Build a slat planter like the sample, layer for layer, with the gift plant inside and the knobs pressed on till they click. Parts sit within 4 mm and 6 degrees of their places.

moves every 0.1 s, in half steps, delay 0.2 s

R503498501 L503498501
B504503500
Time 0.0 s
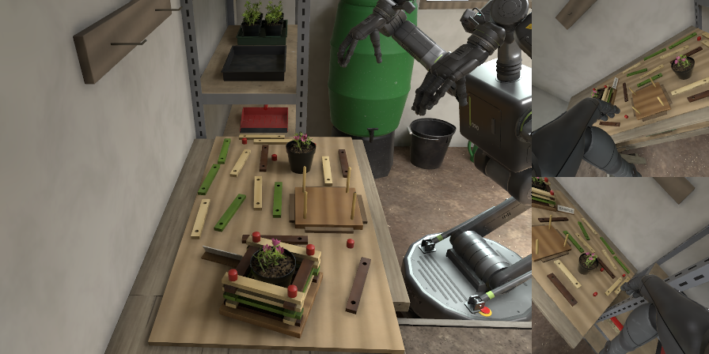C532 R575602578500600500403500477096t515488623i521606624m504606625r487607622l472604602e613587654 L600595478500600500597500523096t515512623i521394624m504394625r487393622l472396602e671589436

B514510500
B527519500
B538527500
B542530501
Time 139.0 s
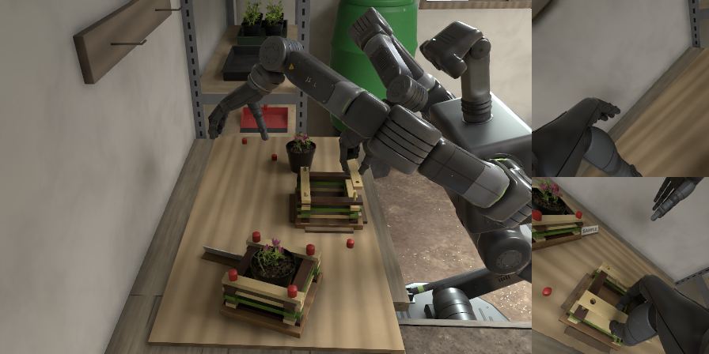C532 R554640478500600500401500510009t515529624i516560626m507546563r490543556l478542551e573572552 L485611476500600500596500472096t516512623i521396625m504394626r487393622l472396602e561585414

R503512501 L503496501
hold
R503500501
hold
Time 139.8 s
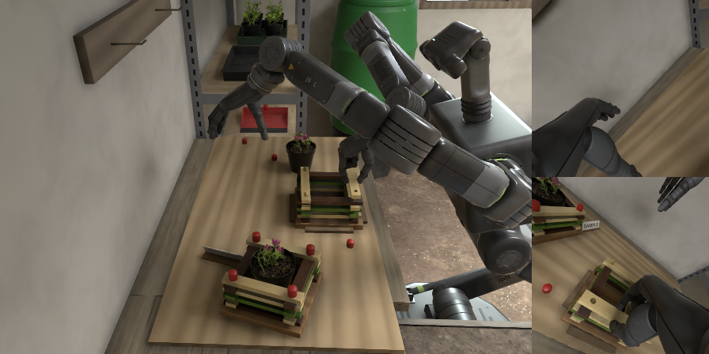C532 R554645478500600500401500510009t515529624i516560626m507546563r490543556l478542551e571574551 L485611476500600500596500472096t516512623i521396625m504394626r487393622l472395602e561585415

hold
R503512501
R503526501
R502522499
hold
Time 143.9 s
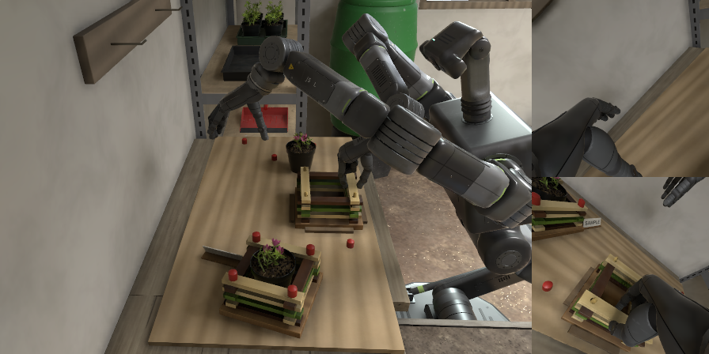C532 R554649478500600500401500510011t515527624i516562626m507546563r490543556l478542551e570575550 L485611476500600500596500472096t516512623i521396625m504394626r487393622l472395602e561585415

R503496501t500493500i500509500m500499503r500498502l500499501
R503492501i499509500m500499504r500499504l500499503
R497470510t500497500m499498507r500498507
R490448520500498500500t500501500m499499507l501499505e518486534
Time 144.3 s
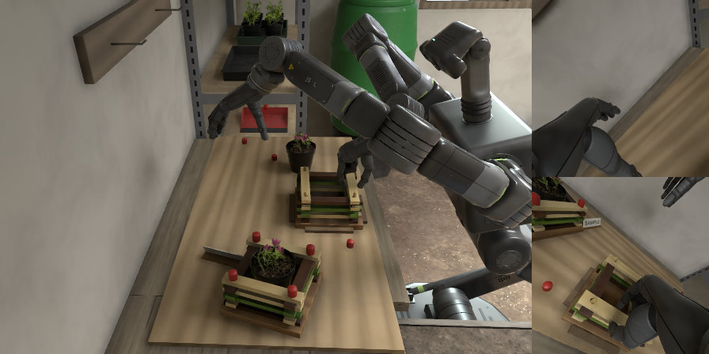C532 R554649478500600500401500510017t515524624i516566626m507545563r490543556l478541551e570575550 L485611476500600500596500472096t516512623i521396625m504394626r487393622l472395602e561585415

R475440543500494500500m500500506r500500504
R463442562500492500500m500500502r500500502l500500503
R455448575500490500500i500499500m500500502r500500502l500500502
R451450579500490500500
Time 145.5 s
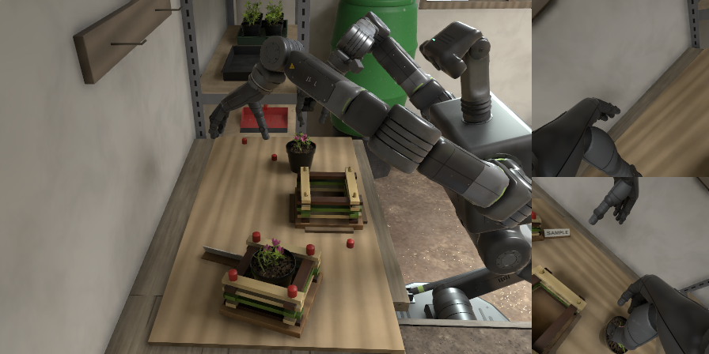C532 R531620513501600500400501495021t515522624i515572626m506543574r490540566l479540559e582583590 L485611477500600500596500473096t516512623i521396625m504394626r487393622l472395602e561584415

R452450574500490500500 L562532584
R452448574501490502500 L564532584
R452450574503490501500 L564534584
R455452571503490501500 L561532582500502500500e502492554
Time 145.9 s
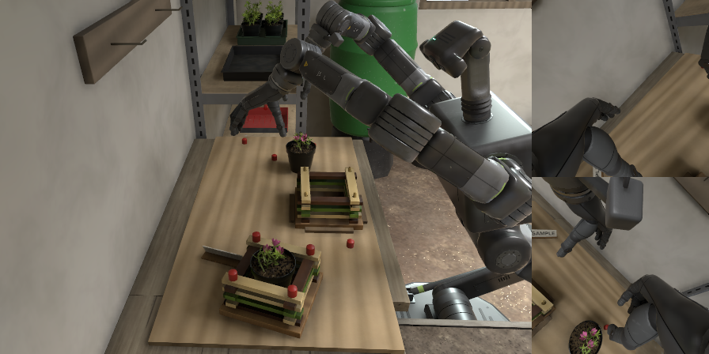C532 R518608531501600499401501486021t515522624i515572626m506543574r490540566l479539560e585586596 L498618495500600500596500472096t516512623i521396625m504394626r487393622l472395602e562581420

R462458560501492502500 L561530582e506490559
R470466547500494500500 L563530582
R485480524 L563530582
R498492505 L560532580e492522567
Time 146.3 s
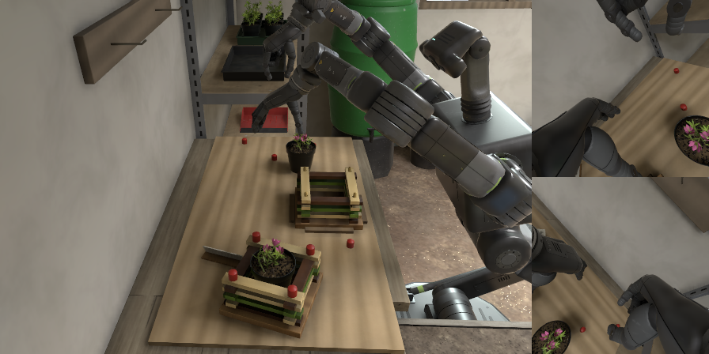C532 R508599547500600500402500479021t515522624i515572626m506543574r490540566l479539560e585588597 L511626514500600500596500471096t516512623i521396625m504394626r487393622l472395602e562579432

R501496497501500502500 L553528571e483538559
L543522555500502500500e481542549
L525510529e488528527
hold
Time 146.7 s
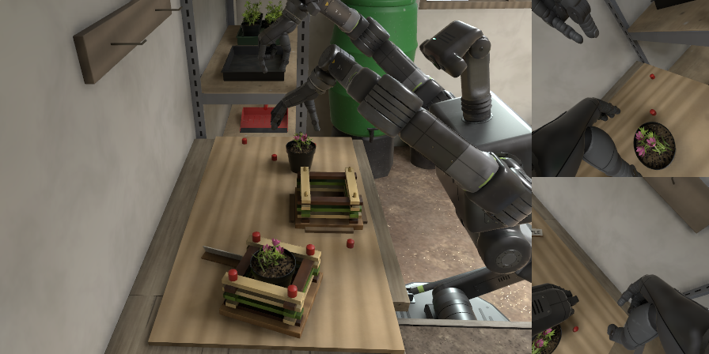C532 R506596550501600500402501478021t515522624i515572626m506543574r490540566l479539560e584587596 L522632530500600500596500471096t516512623i521396625m504394626r487393622l472395602e561583445

hold
hold
R503498497
hold
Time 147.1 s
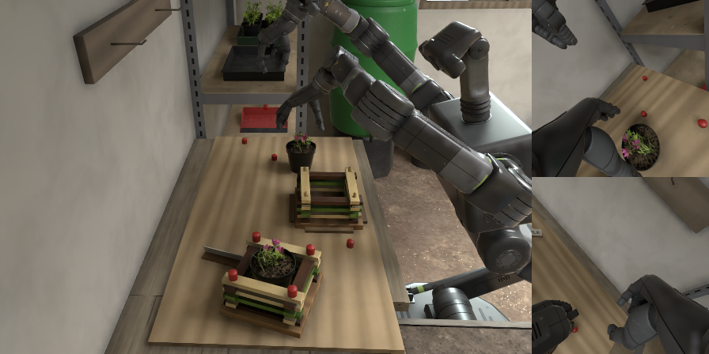C532 R506596550500600500402500478021t515522624i515572626m506543574r490540566l479539560e584588596 L526634535500600500595500470096t516512623i521396625m504394626r487393622l472395602e560586448

L501500497
hold
L501498496
hold
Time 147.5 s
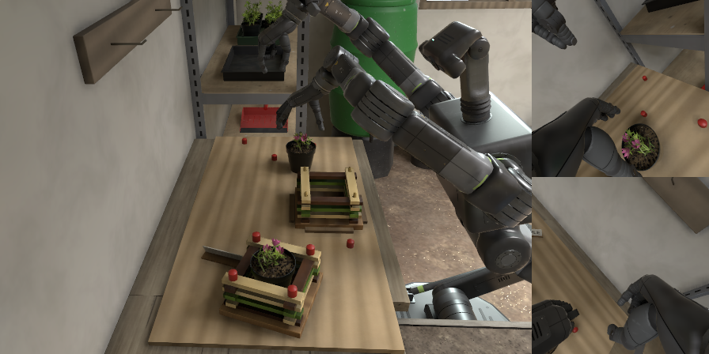C532 R506596550500600500402500478021t515522624i515572626m506543574r490540566l479539560e584588596 L526634535500600500595500470096t516512623i521396625m504394626r487393622l472395602e560586448

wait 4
Rt500497501i500503501m500500503
Rt500488502i501514502m499502518
Rt500477501i505525500m498519539
Rt500472498i505525498m499551545
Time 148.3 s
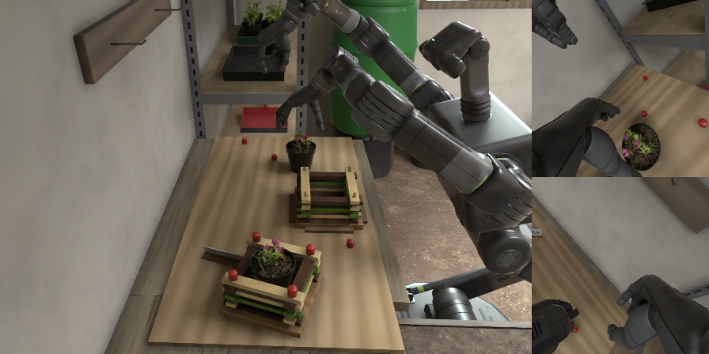C532 R506596550500600500402500478021t515522624i515572626m506543574r490540566l479539560e584588596 L525634535500600500595500470096t516512623i521396625m504394626r487393622l472395602e560586448

Rt500478497i507519497m501554531
Rm502540510
Rm501519500
hold
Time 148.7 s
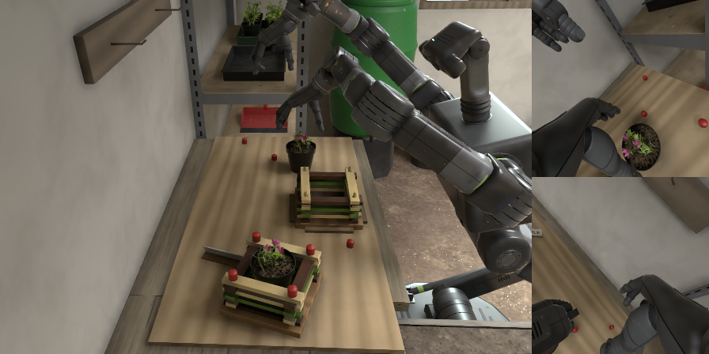C532 R506596550500600500402500478078t515496625i520600626m504576622r490540566l479539560e584588596 L525634535500600500595500470096t516512623i521396625m504394626r487393622l472395602e560586448

hold
hold
hold
hold
hold
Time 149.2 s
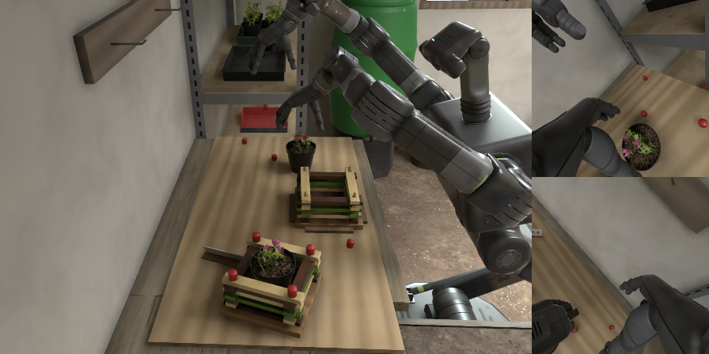C532 R506596550500600500402500478096t515488623i524606624m506606625r490540566l479539560e584588596 L525634535500600500595500470096t516512623i521396625m504394626r487393622l472395602e560586448

Rt500505501i500492501m500494500 L504520499e487522498
Rt500511501i500486501m500488500 L504544499e477538502
Rt500513501i500486500m500487500 L501560497e473548497
Rt500513500i500489500m500488500 L501564497e471556497
Rt500512500i500488500m500488500 L502556499e477546502
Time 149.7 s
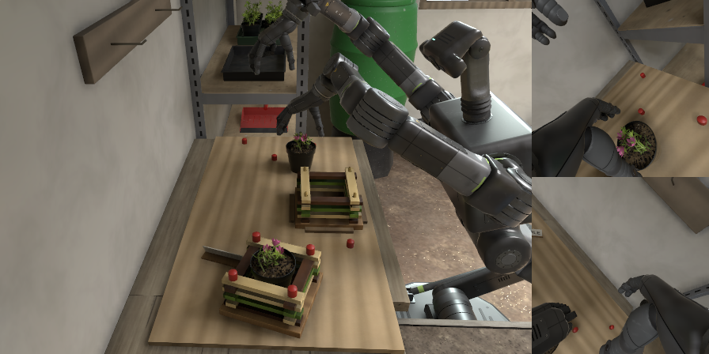C532 R506596550500600500402500478090t515493624i524597626m506599625r490540566l479539560e584587596 L526639535500600500595500470096t516512623i521396625m504394626r487393622l472395602e557590448

Rt500513500i500487500m500488500 L504540499e489528504
Rt500513500i500488500m500488500 L504520499501500502500e494514502
Rt500511500i500495500m500489500
Rt500508500i500495500m500495500
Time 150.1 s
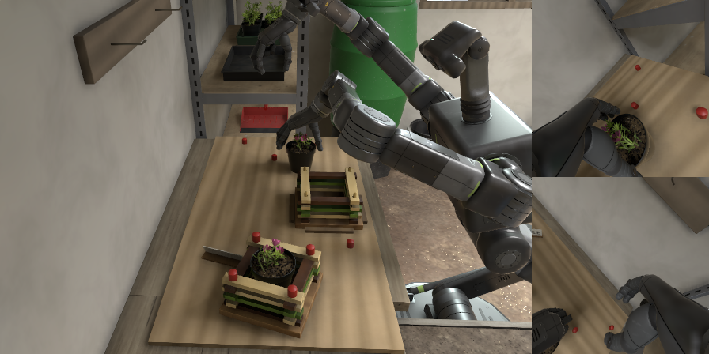C532 R506596550500600500402500478053t515512624i524578625m506581625r490540566l479539560e584587596 L526652535500600500595500470096t516512623i521396625m504394626r487393622l472395602e553598448

Rt500502500m500496500
Rt500499500i500499500m500499500
Rt500504499i500497499m500496499r500500499l500501499
R502498495t500502500i500499500m501499500r500501500
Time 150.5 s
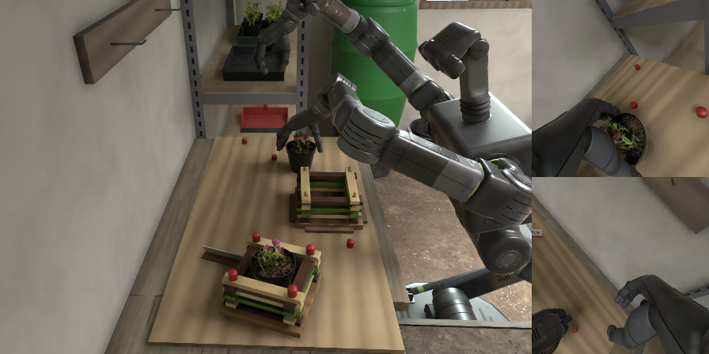C532 R506596550500600500402500478037t515520624i523572625m506573625r490540566l479539560e584588596 L526652535500600500595500470096t516512623i521396625m504394626r487393622l472395602e553599448

Rt500505500i500498500m500498500
Rt500499501i500501501m500501501r500500501l501500501
R503496497t500499500i500501500
hold
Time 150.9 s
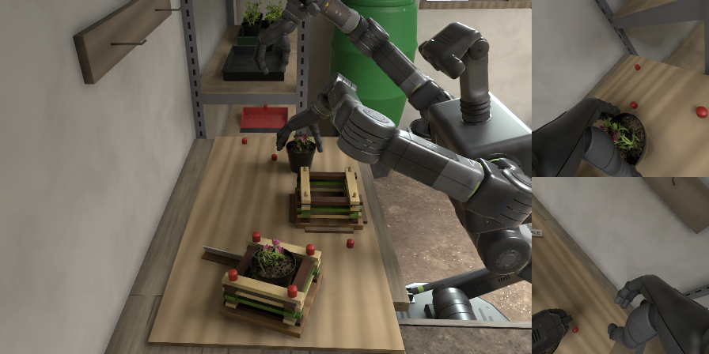C532 R506596550500600500402500478032t515524624i523571625m506571625r490541566l478540559e584588595 L526652535500600500595500470096t516512623i521396625m504394626r487393622l472395602e553599448

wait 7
L501498497t499493502i500502501m500502500r500502500l500502501
Lt499491502i500505501m500505500r500505500l500503502e493518498
Lt500492501
R501498497 L501500497t500501500i500505500m500504500r500504500
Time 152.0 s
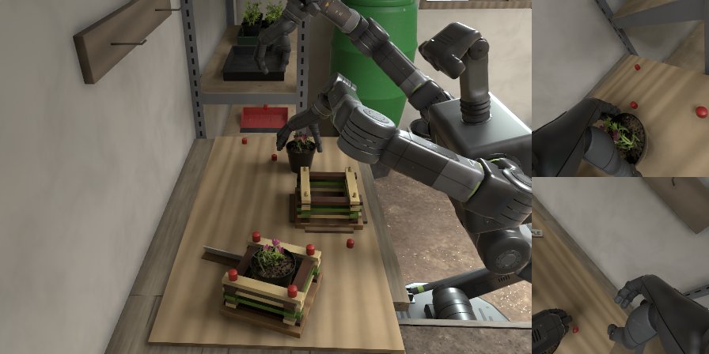C532 R506596550500600500402500478035t515522624i524572625m506572626r490540567l479539560e584588595 L526652535500600500595500470096t515509624i521397625m504395626r487395622l472397603e553599448

Lt500503500i500504500m500504500r500504500l500503502
Li500502500m500504500r500504500l500504502
Li500498500m500504500r500504500
Lm500504500r500504500l500502501
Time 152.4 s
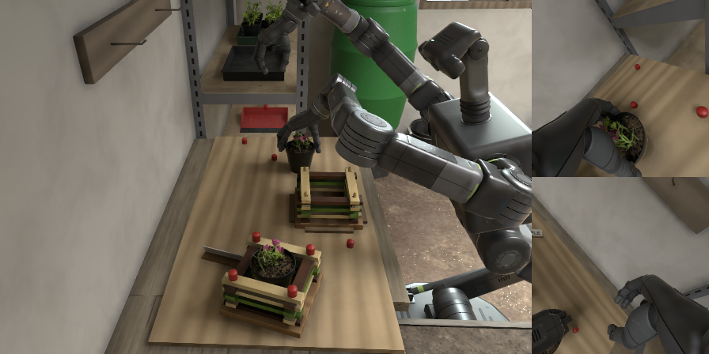C532 R506596550500600500402500478035t515522624i524572625m506572626r490540567l479539560e584588595 L526652535500600500595500470091t515508624i521403626m504401626r487401622l472400605e552601447

Lm500504500r500504500l500502501
Lt500499500m500499500r500503500l500503501
Lt500493502i500504501m500501500
Lt500487503i500507501m500502500
Lt500485503i500507501m500504500
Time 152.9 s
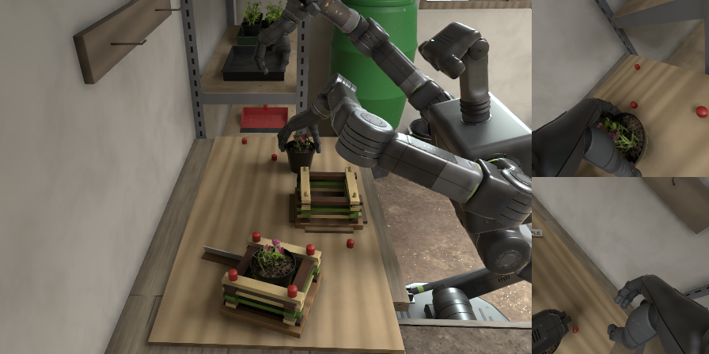C532 R506596550500600500402500478035t515522624i524572625m506572626r490540567l479539560e584588595 L526652535500600500595500470091t515508624i521401626m504404626r488406622l472404607e552601447

Lt500487502
Li499507501m500505500r500502500
L503494497500498500500
L504470492500494500500m500506500
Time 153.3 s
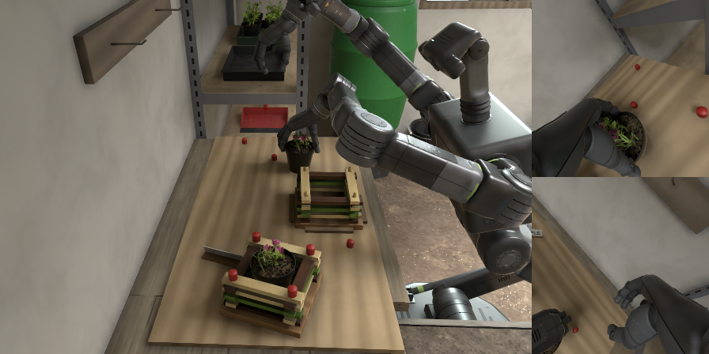C532 R506596550500600500402500478035t515522624i524572625m506572626r490540567l479539560e584588595 L526652535500600500595500470086t515503625i521402626m504403625r487406622l472405607e552601448

L505444483503486501500
L510430462501466502500
L517428445500450500500e523448494
L518430436500442500500e525448493
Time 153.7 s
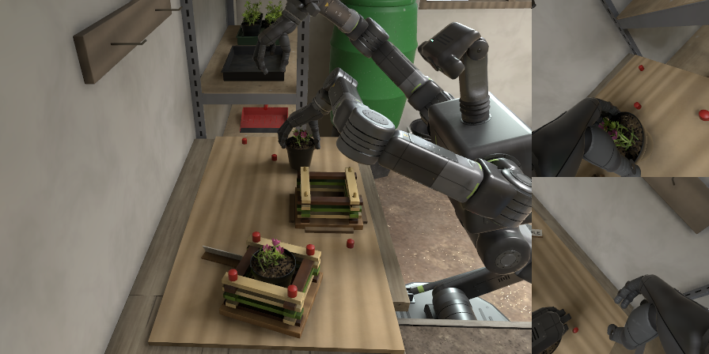C532 R506596550500600500402500478035t515522624i524572625m506572626r490540567l479539560e584588595 L526647534500600500597500475085t515503625i521403626m503403625r487407622l472405607e553599447

L516432433500438500500e527450497
L516442433500436500500e529452498
L516446433500436500500e537444497
L516456433500436500500e537450496
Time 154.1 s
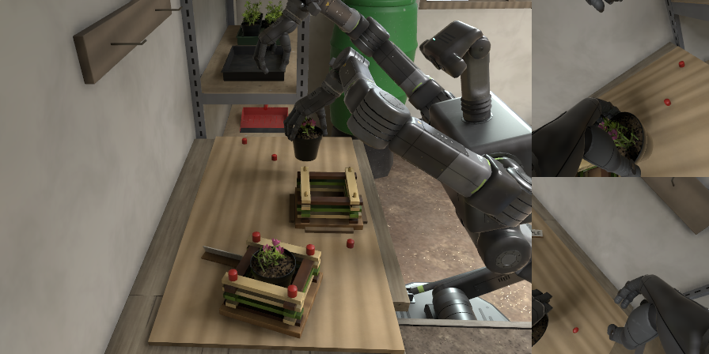C532 R506596550500600500402500478035t515522624i524572625m506572626r490540567l479539560e584587596 L529633521500600500599500515085t515503625i521403626m503403625r487407622l472405607e558588445

L516462433500436500500e528464496
L516474433497438499500t499490501m501505500r500502500e515480495
L517484435497438499500e512484492
L516492433500436500500e519476489
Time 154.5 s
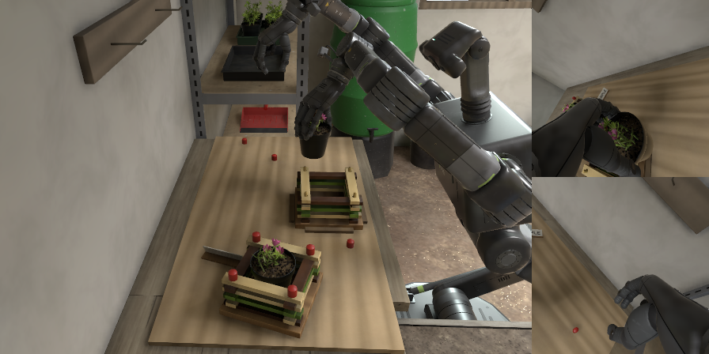C532 R506596550500600500402500478035t515522624i524572625m506572626r490540567l479539560e584588595 L532625509499600501584500554085t515503625i521403626m503403625r487407622l472405607e565577444

L516500433500438500500t499489501i500508501m501506500l500501501e527470486
L516504433500438500500e527470486
L517504435500440500500e525474487
L516504443499448498500e519482487
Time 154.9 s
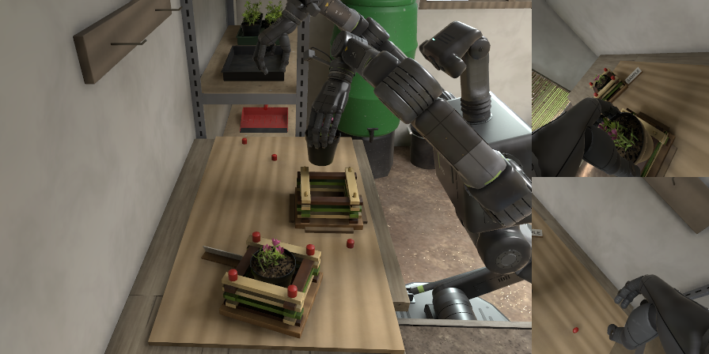C532 R506596550500600500402500478035t515522624i524572625m506572626r490540567l479539560e584588596 L536622496499600500551500586085t515503625i521404626m504404625r487407622l472405607e569572441

L513504457499460498500e509490490
L507500476500478500500e502496495
L503498490500492500500t501488502i499506501m500505500r501502500
hold
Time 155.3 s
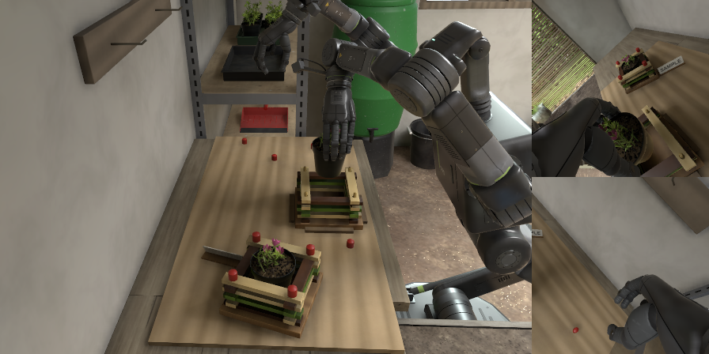C532 R506596550500600500402500478035t515522624i524572625m506572626r490540567l479539560e584587596 L539624483500600500513500599084t514503625i522404626m504404625r487408622l472406608e574568437

hold
L501522497497502499500
L499548496497502497500
L499564496
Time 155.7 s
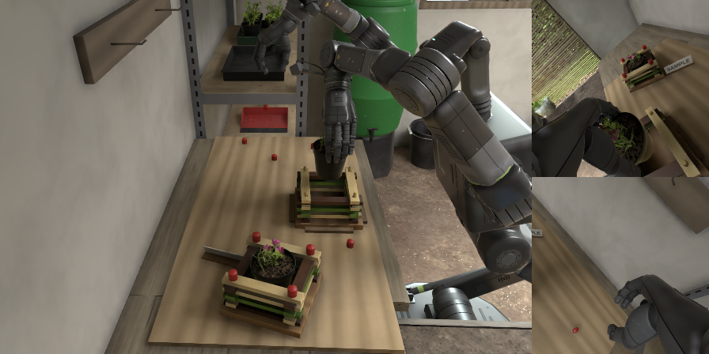C532 R506596550500600500402500478035t515522624i524572625m506572626r490540567l479539560e584587596 L539624481500600500506500600084t515503625i521404626m504404625r488408622l472406608e574568437

L499566498
L503558497
L504544499e488514508
L504530499e493508509
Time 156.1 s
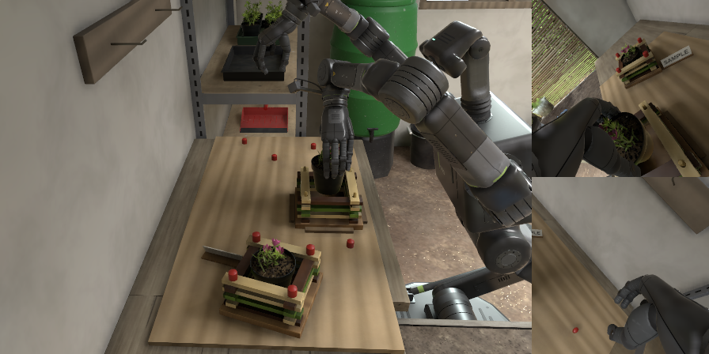C532 R506596550500600500402500478035t515522624i524572625m506572626r490540567l479539560e584587596 L539637481501600498507502600084t515503625i521404626m504404625r488408622l472406608e569572437

L504524499
L501522497
L501520497
L501510497
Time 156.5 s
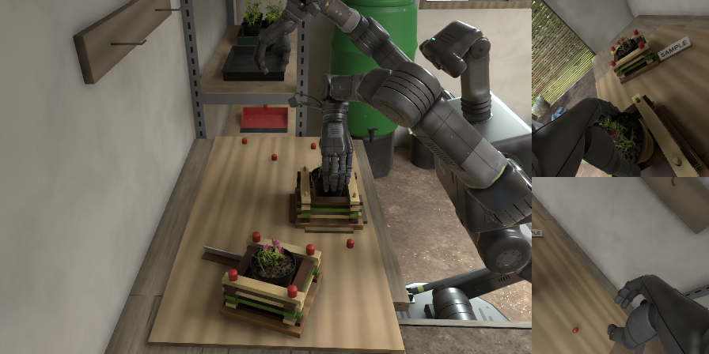C532 R506596550500600500402500478035t515522624i524572625m506572626r490540567l479539560e584587596 L539645481501600498507502600084t515503625i521404626m504404625r488408622l472406608e567574438

hold
hold
R503526497 L501500497t500494501i500503500m500503500r500501500
R501558497 L501502497t499500500i500501500m500501500r500500501
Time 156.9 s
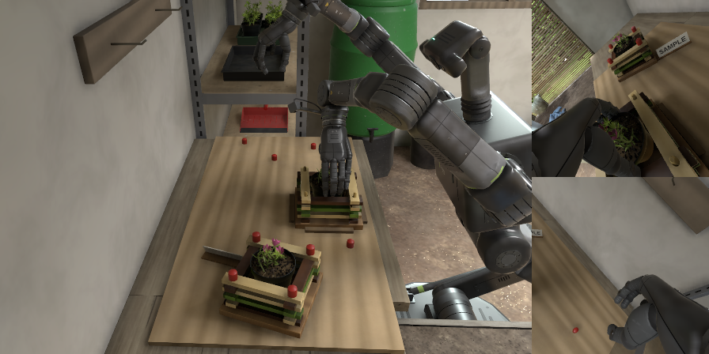C532 R506596550500600500402500478035t515522624i524572625m506572626r490540567l479539560e584587596 L539649481501600498507502600084t515503625i521404626m504404625r488408622l472406608e566575439

R500584500 Lt500501500i500499500m500499500r500499500l500499500
R501596497e509540533 Lt500501500i500498500m500498500r500498500l500498499
R503602497 Lt500501500i500498500m500498500r500497500l500497499
R503600497 Lt500502499i500498500m500497500r500497500l500496498
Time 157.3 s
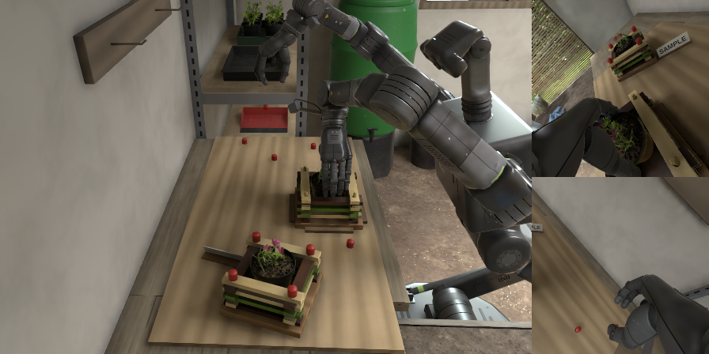C532 R506607550500600500402500478035t515522624i524572625m506572626r490540567l479539560e584593600 L539649481501600498507501600087t515505625i522403626m504403625r488407622l472406608e566575439

R503600497 Lt500505498i500494499m500492500r500490500l500491496
R503602497 Lt500506499r500489500l500491495
R501600497e504538518 L502496499i499496499
R501598497e503534514 L502490499
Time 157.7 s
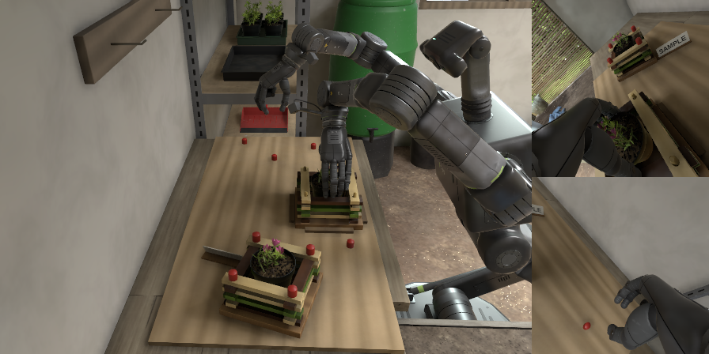C532 R506630549500600500402500478035t515522624i524572625m506572626r490540567l479539560e586602606 L539649481501600498507501600094t515508624i522398625m504398625r488402622l472402605e566576439

R501584497e499530509 L501466497
R503566497e498524505 L502440495l500500501
R503536497 L505418479500502500500
L509418459500504500500
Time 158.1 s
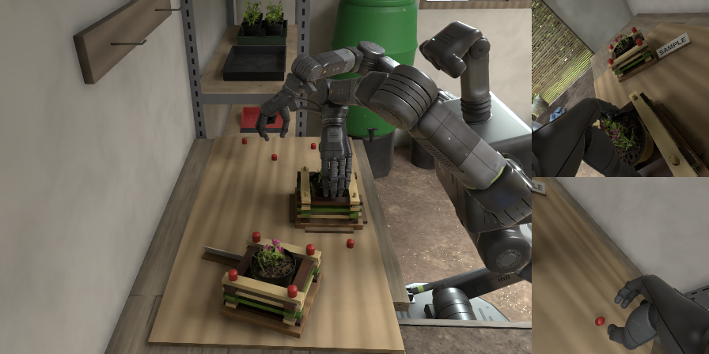C532 R506651549500600500402500478035t515522624i524572625m506572626r490540567l479539560e587610609 L539646481501600498507502600096t515512623i521394624m504394625r488394622l472395602e567575438

L513442430500508500500
L515466405501510502500e529480409
L515486393501512502500e532490398
L517496392500512500500e531500396
